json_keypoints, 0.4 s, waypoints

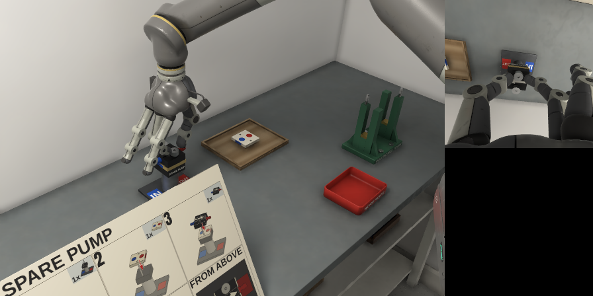R 706 -203 156, 0 0 -100, 42 91 0, 22, tips 0 -24 176, 30 106 171, 0 21 177, -30 114 166. Base. Camera 346 670 803, 22 -79 -57, -96 -29 3
{"arm": {"points": [706.2, -202.5, 276.0, 697.6, -221.4, 156.0, 715.2, -183.7, 156.0], "thumb": [0.0, -23.9, 175.8], "index": [30.3, 106.3, 170.5], "middle": [0.0, 21.0, 177.4], "ring": [-30.3, 114.3, 165.8]}, "base": [0.0, 0.0, 0.000]}

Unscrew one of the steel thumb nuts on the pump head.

{"arm": {"points": [707.2, -203.3, 271.8, 686.4, -211.4, 151.9, 728.0, -195.5, 151.8], "thumb": [0.0, -24.7, 175.8], "index": [30.3, 124.2, 157.8], "middle": [0.0, 22.6, 178.4], "ring": [-30.3, 120.3, 160.4]}, "base": [0.2, 0.0, 0.000]}
